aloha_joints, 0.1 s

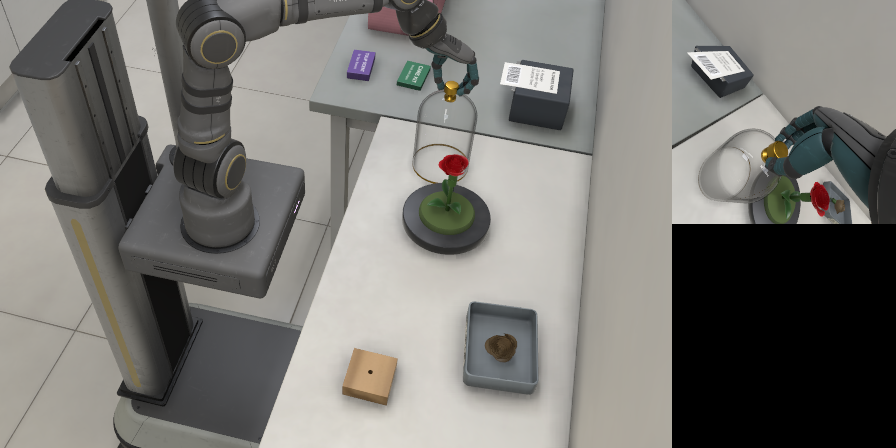R joints -78 0 -41 97 -24 54 42, 441 227 1045, 0 0 -100, 100 7 0, 22, tips 13 21 104, 18 56 105, 3 55 106. Torso joints 452. Base. Camera 499 -864 1890, -16 64 -75, 97 25 1
[-1.354, -0.008, -0.711, 1.691, -0.423, 0.936, 0.739, 0.27, 0.013, 0.021, 0.104, 0.018, 0.056, 0.105, 0.003, 0.055, 0.106, 0.452, 0.000, 0.000, 0.000]

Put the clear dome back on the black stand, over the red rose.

[-1.354, -0.008, -0.711, 1.691, -0.423, 0.937, 0.739, 0.07, 0.014, 0.031, 0.102, 0.018, 0.051, 0.104, 0.003, 0.054, 0.104, 0.452, 0.000, 0.000, 0.000]
